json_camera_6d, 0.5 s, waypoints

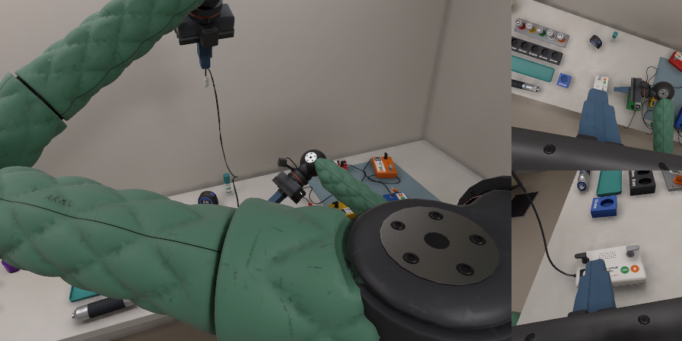R 38 120 1144, -72 69 -4, -47 -45 76, 0. L -112 -239 780, -11 50 86, 93 -25 26, 0. Camera 845, -8 -84 -54
{"right": {"position": [0.038, 0.120, 1.144], "rotation": [-0.511, -0.565, -0.648, -0.472, -0.446, 0.761], "gripper": 0.000}, "left": {"position": [-0.112, -0.239, 0.780], "rotation": [-0.346, -0.828, 0.442, 0.932, -0.249, 0.263], "gripper": 0.000}}

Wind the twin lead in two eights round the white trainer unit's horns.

{"right": {"position": [0.039, 0.120, 1.145], "rotation": [-0.511, -0.564, -0.649, -0.473, -0.447, 0.760], "gripper": 0.000}, "left": {"position": [-0.112, -0.239, 0.780], "rotation": [-0.353, -0.828, 0.435, 0.931, -0.262, 0.254], "gripper": 0.000}}
